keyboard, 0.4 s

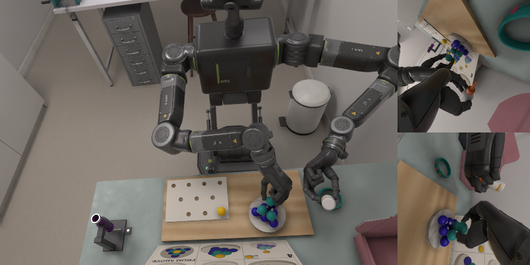R 126 827 289, -28 84 -47, 86 1 -50, 15, tips 15 25 124, 15 65 125, 7 45 62, -10 42 56, -22 42 51. L 270 767 270, 1 -10 -100, 91 -41 5, 27, tips 15 -24 124, 23 -66 126, 7 -66 125, -10 -42 59, -21 -41 54. Base. Camera 930, -10 82 56, 99 13 0

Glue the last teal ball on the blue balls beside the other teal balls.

R> f4 s1 x14 L> x15
